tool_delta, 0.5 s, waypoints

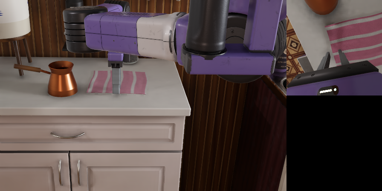R -77 531 1179, 0 100 0, 0 0 100, 33. Camera 1411, 1 43 90, 100 -3 0

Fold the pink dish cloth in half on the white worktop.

R500500509499500500467
